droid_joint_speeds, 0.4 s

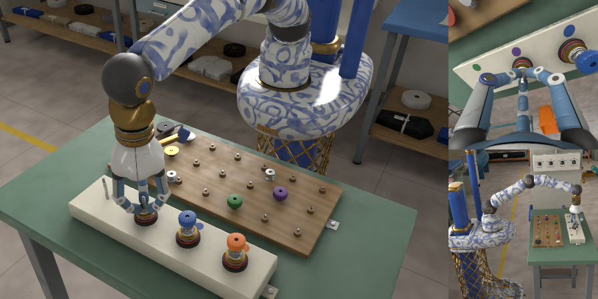R joints -11 55 -25 55 21 73 -49, 670 -7 956, 0 -1 -100, 79 62 -1, 11, tips 0 -13 146, 12 7 147, -12 6 147. Torso joints 542. Base. Camera 1065 374 1498, -69 -38 -62, -50 87 2

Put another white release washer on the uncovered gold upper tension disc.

[0.00, 0.00, 0.00, 0.00, 0.00, 0.00, 0.00, 0.80, 0.000, -0.034, 0.010, 0.038, 0.023, 0.014, -0.040, 0.023, 0.014, 0.000, 0.000, 0.000, 0.000]
